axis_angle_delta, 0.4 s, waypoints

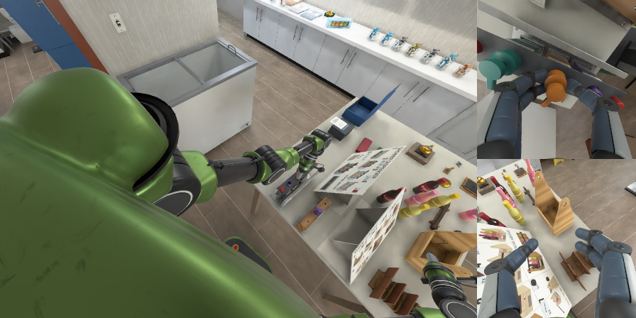R 513 -494 307, 59 -49 -65, -64 -77 0, 57, tips 0 -38 146, 12 37 146, -12 36 146. L 601 66 173, 0 0 -100, -99 -14 0, 25, tips 0 22 145, 12 -22 146, -12 -19 146. Base. Camera 85 44 1008, 39 33 -86, 65 -76 0

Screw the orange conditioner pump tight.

right position: 0.0 -0.1 -0.1; gripper: 5.8; thumb: 0.0 0.0 0.0; index: 0.0 0.0 0.0; middle: 0.0 0.0 0.0
left position: 0.1 -0.3 0.0; rotation: 0.01 0.00 1.00 34.0; gripper: 3.4; thumb: 0.0 0.3 0.0; index: 0.0 -0.5 0.0; middle: 0.0 -0.5 0.0
base: 0.0 0.0 0.0
